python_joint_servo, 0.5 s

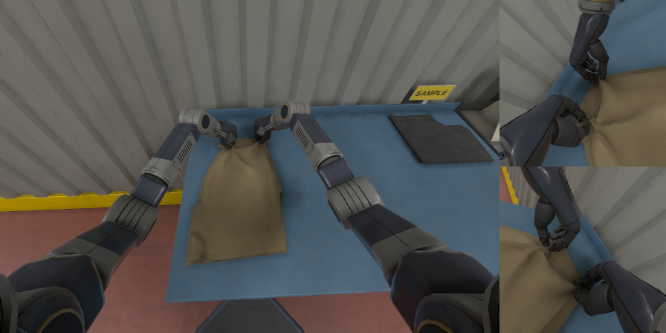R joints 0 57 -29 35 40 -53 -27, 697 -48 841, 2 0 -100, 79 61 2, 0, tips 20 43 122, 22 58 126, 7 51 126, -12 47 121, -27 49 109. L joints 9 50 -37 51 37 -57 -17, 668 81 840, 2 0 -100, -84 54 -2, 0, tips 16 -43 123, 21 -58 125, 3 -53 125, -12 -50 122, -27 -53 109. Torso joints 594. Base. Head 0 53. Camera 108 0 1447, 61 0 -80, 0 -100 0
right.servo_j([0.005, 0.995, -0.514, 0.613, 0.699, -0.927, -0.470])
right.gripper.move(0.000)
right.move_thumb(0.020, 0.043, 0.122)
right.move_index(0.022, 0.058, 0.126)
right.move_middle(0.007, 0.051, 0.126)
right.move_ring(-0.012, 0.047, 0.121)
right.move_little(-0.027, 0.049, 0.109)
left.servo_j([0.162, 0.865, -0.638, 0.894, 0.638, -0.992, -0.292])
left.gripper.move(0.000)
left.move_thumb(0.016, -0.043, 0.123)
left.move_index(0.021, -0.058, 0.125)
left.move_middle(0.003, -0.053, 0.125)
left.move_ring(-0.012, -0.050, 0.122)
left.move_little(-0.027, -0.053, 0.109)
torso.move(0.594)
base.move(0.000, 0.000, 0.000)
head.move(0.001, 0.918)

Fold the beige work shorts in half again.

right.servo_j([0.014, 1.004, -0.514, 0.655, 0.682, -0.931, -0.459])
right.move_thumb(0.021, 0.077, 0.102)
right.move_index(0.019, 0.033, 0.114)
right.move_middle(0.005, 0.039, 0.119)
left.servo_j([0.166, 0.885, -0.631, 0.923, 0.626, -0.995, -0.287])
left.move_thumb(0.021, -0.078, 0.102)
left.move_index(0.020, -0.038, 0.116)
left.move_middle(0.005, -0.041, 0.119)
left.move_little(-0.028, -0.054, 0.109)
head.move(0.002, 0.917)
